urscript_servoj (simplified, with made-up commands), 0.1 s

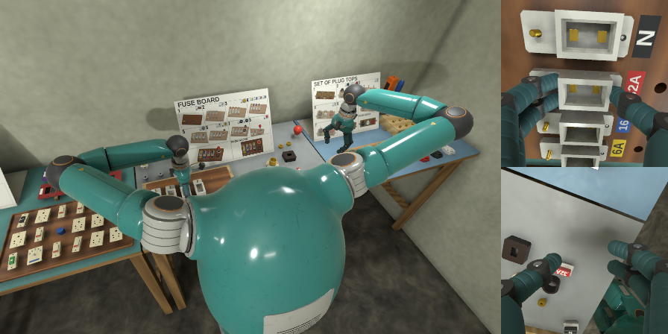R joints 73 115 -70 123 -74 77 3, 304 -446 172, 1 0 -100, -93 -38 -1, 47, tips 0 -33 145, 12 32 147, -12 32 147. L joints 76 63 -74 127 -99 83 -100, 343 171 57, 1 0 -100, -100 0 -1, 47, tips 0 32 145, 12 -32 146, -12 -32 147. Torso joints 485. Base. Camera -309 201 856, 63 -28 -72, -35 -93 6
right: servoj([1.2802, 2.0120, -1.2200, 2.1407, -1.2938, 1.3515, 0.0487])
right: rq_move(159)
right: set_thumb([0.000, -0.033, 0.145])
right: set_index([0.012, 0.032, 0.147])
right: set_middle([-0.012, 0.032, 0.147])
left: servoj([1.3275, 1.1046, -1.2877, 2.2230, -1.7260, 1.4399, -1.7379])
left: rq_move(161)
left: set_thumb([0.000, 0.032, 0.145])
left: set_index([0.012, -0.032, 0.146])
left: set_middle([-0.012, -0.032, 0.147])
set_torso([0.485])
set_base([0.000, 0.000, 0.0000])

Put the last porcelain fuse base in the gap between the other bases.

right: set_thumb([0.000, -0.032, 0.145])
left: servoj([1.3311, 1.1058, -1.2849, 2.2230, -1.7188, 1.4430, -1.7392])
left: rq_move(155)
left: set_thumb([0.000, 0.034, 0.145])
left: set_index([0.012, -0.034, 0.146])
left: set_middle([-0.012, -0.034, 0.147])
